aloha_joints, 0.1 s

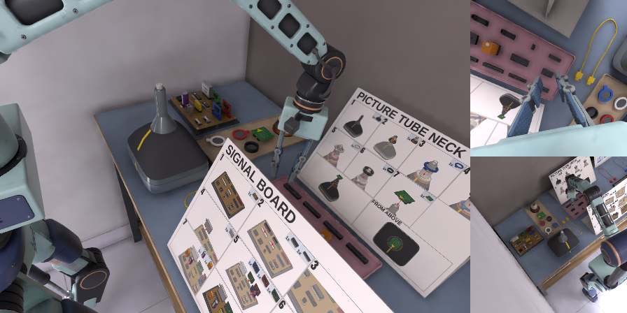R joints 10 60 -4 69 2 60 124, 603 -125 114, -14 0 -99, -68 73 9, 31. Torso joints 423. Base. Camera 182 -525 624, 43 64 -64, 86 -51 6
[0.168, 1.039, -0.062, 1.199, 0.031, 1.040, 2.162, 0.22, 0.423, 0.000, 0.000, 0.000]

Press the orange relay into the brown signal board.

[0.243, 1.119, -0.117, 1.045, 0.059, 1.128, 2.351, 0.22, 0.424, 0.000, 0.000, 0.000]
